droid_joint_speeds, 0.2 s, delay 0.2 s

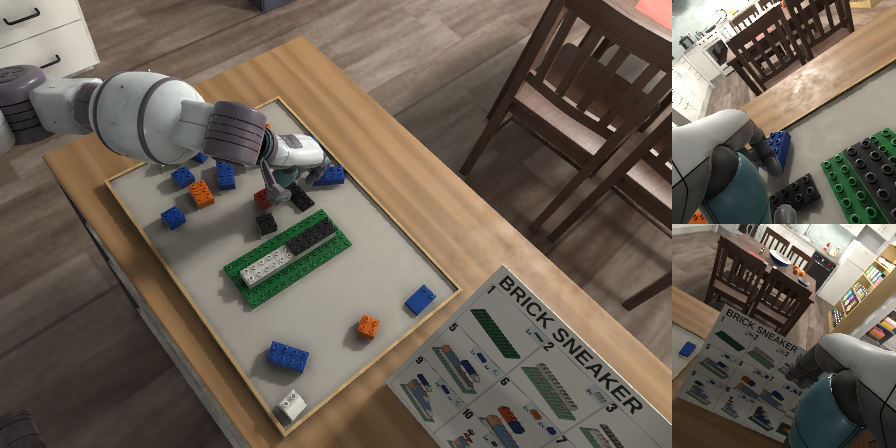R joints 121 67 -38 104 -102 105 -152, 671 -452 365, 0 0 -100, 100 0 0, 119, tips 21 -14 152, 30 130 154, 6 130 155. L joints 104 37 -60 103 43 -91 60, 839 127 33, 0 0 -100, -99 -12 0, 21, tips 24 -29 133, 25 -87 135, 9 -54 92. Torso joints 286. Base. Camera 505 -319 848, 37 36 -85, 82 -56 12

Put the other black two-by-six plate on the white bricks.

[0.00, 0.00, 0.00, 0.00, 0.00, 0.00, 0.00, 0.00, 0.000, 0.000, 0.000, 0.000, 0.000, 0.000, 0.000, 0.000, 0.000, -0.03, -0.08, -0.03, -0.04, -0.07, 0.02, 0.04, 0.82, 0.000, 0.000, 0.000, 0.000, 0.000, 0.000, 0.000, 0.000, 0.000, 0.000, 0.000, 0.000, 0.00]
